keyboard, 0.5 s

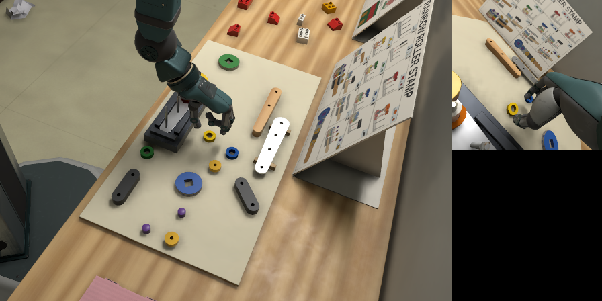R 35 709 636, 0 100 0, 97 0 -23, 26, tips 15 18 124, 15 76 125, 6 44 75. Base. Camera 763, 7 78 63, 100 -10 0

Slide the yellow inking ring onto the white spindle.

> f28 w6 q1 x7 thumb 0 5 0 index 0 -4 0
